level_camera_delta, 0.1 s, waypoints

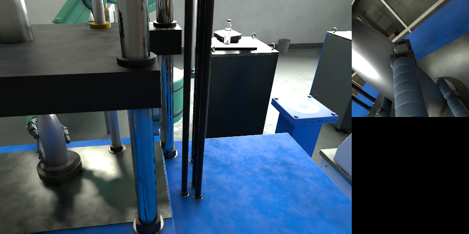R -406 498 686, 53 0 -85, -85 0 -53, 95. Camera 644, 0 49 87, 100 0 0

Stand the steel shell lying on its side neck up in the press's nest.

R500501500500500500509
